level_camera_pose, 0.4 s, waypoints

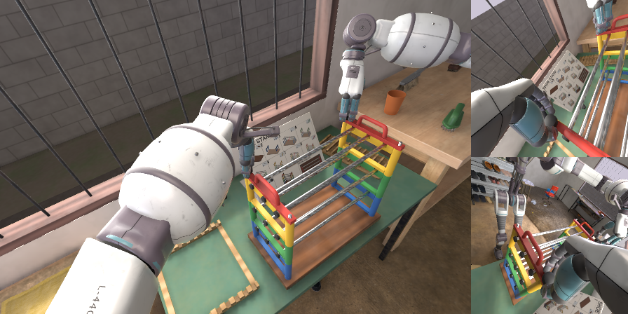R 326 503 722, 4 100 8, -44 9 -90, 27, tips 22 32 154, 34 77 155, 9 81 155. L -34 501 504, -1 100 -9, -4 -9 -100, 26, tips 22 -33 153, 34 -81 155, 9 -79 155. Base. Camera 918, -9 67 74, 99 13 0
R581626431504600508456509410027t500500500i500500500m500500500 L492625376499600491496491400026t500500500i500500500m500500500 B500500500

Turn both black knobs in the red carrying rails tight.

R582626431508600504413509452008t501513497i499495498m500494498 L492625376495600493439491421010t500493499i499504499m500503499
